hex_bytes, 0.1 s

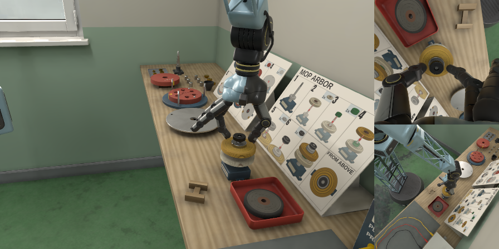R 158 384 705, 0 100 0, -96 0 28, 48, tips 0 -37 176, 30 124 157, 0 34 178, -30 124 157. Base. Camera 1372, 1 45 89, 100 -2 0

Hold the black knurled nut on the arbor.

8028008078027FF5BFB5080081C7FB8008008008007DF7F9800800800800800800
